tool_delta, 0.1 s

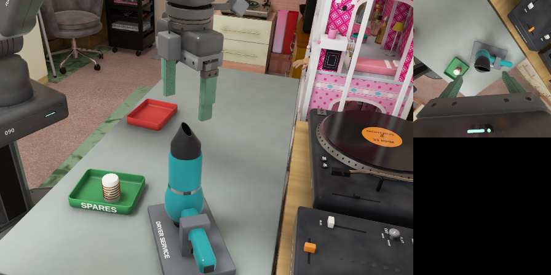R -19 266 548, -1 100 0, 61 1 -79, 92. Camera 1356, 3 52 85, 100 -5 0

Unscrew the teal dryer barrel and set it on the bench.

R499502501499501501497
